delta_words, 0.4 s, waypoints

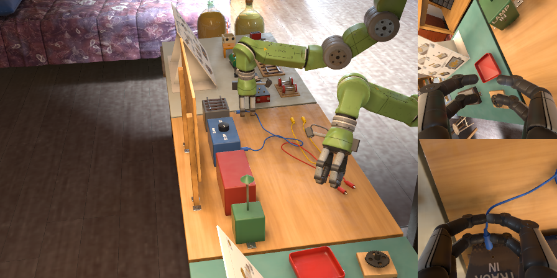R 94 937 1734, -1 100 0, 0 0 -100, 0, tips 18 -7 131, 18 5 131, -18 10 129, -18 -12 129. L 253 799 1076, -32 79 -52, 32 61 72, 28, tips 18 22 131, 18 -22 131, -18 -22 131, -18 22 131. Base. Camera 970, -3 51 86, 100 5 0

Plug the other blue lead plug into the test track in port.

R left 6 down 3 near 1 tipaway 0t500517487i500474479m500476484r500525482 L right 1 tipaway 0 close 1t500501500i500499500m500499500r500501500 B500500500
